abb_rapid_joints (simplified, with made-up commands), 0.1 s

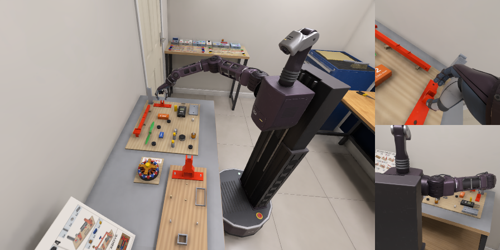R joints 89 67 -112 60 113 -32 3, 564 -480 926, 5 21 -98, 97 -26 0, 40, tips 13 13 104, 20 65 106, 5 66 106, -8 34 55, -18 32 50. Torso joints 683. Base. Camera 618 583 1614, -17 -73 -66, -98 19 4
MoveAbsJ [89.3,66.5,-112.4,59.7,113.1,-32.3,2.5], v10, fine, tool0;
g_MoveTo 39.7;
Set_thumb [12.6,13.4,104.3];
Set_index [20.0,65.3,105.5];
Set_middle [5.0,66.0,105.5];
Set_ring [-8.0,33.8,55.2];
Set_little [-17.8,32.4,50.1];
Set_torso [683.3];
Set_base [0.0,0.0,0.0];

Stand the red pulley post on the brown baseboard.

MoveAbsJ [86.1,65.8,-112.1,58.9,113.5,-29.2,2.3], v150, fine, tool0;
g_MoveTo 39.0;
Set_thumb [13.0,12.8,104.3];
Set_index [20.1,65.2,105.5];
Set_middle [4.6,65.3,105.5];
Set_ring [-8.1,33.1,54.7];
Set_little [-17.3,32.4,49.4];
Set_base [0.0,0.1,0.0];
